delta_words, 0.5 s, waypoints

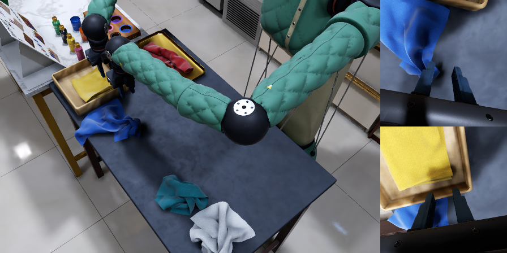R -321 987 974, 2 100 -2, 81 0 58, 30. L -229 972 856, -3 100 3, 80 0 59, 30. Base. Camera 1104, 0 81 58, 100 0 0

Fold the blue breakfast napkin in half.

R right 28 down 2 near 48 tipaway 1 cw 1 tipleft 1 L right 38 down 5 near 66 tipnear 2 cw 7 tipright 1 B500500500
